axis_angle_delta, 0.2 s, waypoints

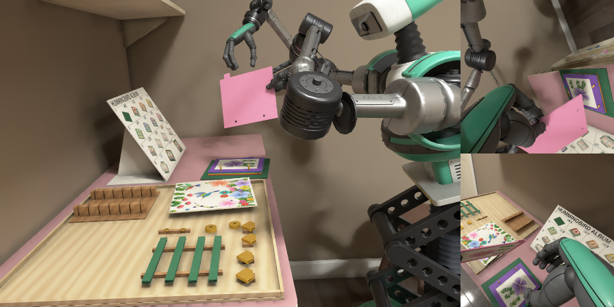R 543 -233 339, -17 27 -95, 89 45 -3, 41, tips 15 18 124, 21 74 126, 4 75 125, -12 75 122, -27 77 109. L 448 -87 275, 85 -23 -47, 44 81 39, 0, tips 15 -39 123, 21 -50 125, 6 -49 125, -13 -47 121, -27 -48 108. Base. Camera 385 1025 385, 17 -95 -26, -99 -16 -7

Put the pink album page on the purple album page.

right position: -0.2 1.5 -0.5; rotation: 0.35 0.41 0.84 7.2; gripper: 3.0; thumb: 0.0 0.6 -0.1; index: 0.0 -0.4 0.0; middle: 0.0 -0.2 -0.1; ring: 0.0 -0.1 0.0; little: 0.0 0.0 0.0
left position: -1.1 0.3 -0.5; rotation: -0.58 0.44 -0.68 9.2; gripper: 0.0; thumb: 0.1 -3.6 -2.0; index: -0.3 2.4 -1.3; middle: -0.1 0.8 -0.4; ring: 0.1 0.3 -0.2; little: 0.0 -0.1 0.1
base: 0.0 0.0 0.0
